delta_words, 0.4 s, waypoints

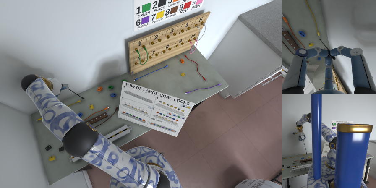R -413 754 361, -8 93 37, 24 -34 91, 8, tips 0 -11 132, 12 5 132, -11 5 132. Base. Camera 1016, 4 91 41, 100 -4 0

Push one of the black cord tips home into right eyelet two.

R right 0 close 8t500500501i489498492m511500493 B500430500
